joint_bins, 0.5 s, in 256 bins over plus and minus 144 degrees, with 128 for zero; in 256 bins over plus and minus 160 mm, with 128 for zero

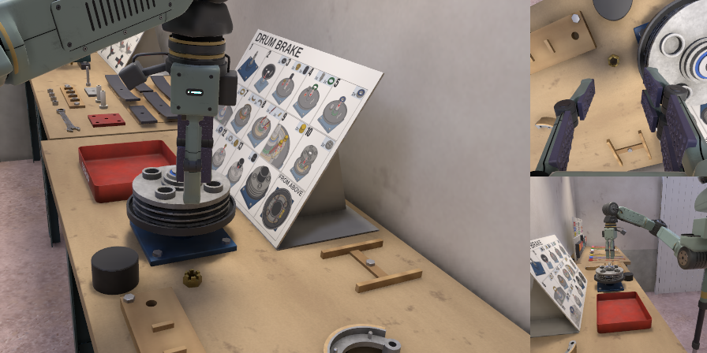R joints 66 108 -68 108 -65 105 -133, 644 -63 147, -1 0 -100, -1 100 0, 53. Torso joints 567. Base. Camera 672 -670 410, 9 92 -39, 100 -7 7

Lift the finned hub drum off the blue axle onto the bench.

123 135 126 129 137 121 182 126 127 128 128 128
